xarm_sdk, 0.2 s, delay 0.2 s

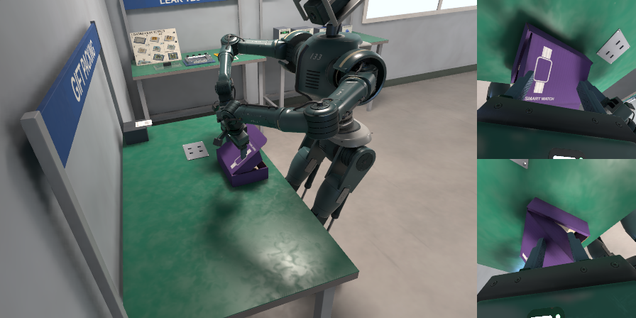R 412 -87 102, -1 34 -94, -78 -59 -21, 44. L 445 72 141, -13 -44 -89, 32 -87 39, 85. Base. Camera 717 1051 718, -23 -82 -53, -95 31 -6
right.set_servo_cartesian([412.2, -86.6, 102.1, -167.4, 15.6, -49.5])
right.set_gripper_position(338)
left.set_servo_cartesian([444.9, 72.0, 140.5, 156.5, 14.5, 14.0])
left.set_gripper_position(655)
base.move(0.0, 0.0, 0.0)

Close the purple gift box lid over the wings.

right.set_servo_cartesian([412.1, -86.3, 101.8, -167.4, 15.7, -49.5])
right.set_gripper_position(337)
left.set_servo_cartesian([463.3, 24.7, 119.5, 149.5, 7.5, -20.1])
left.set_gripper_position(651)
base.move(-0.1, 0.0, 0.0)
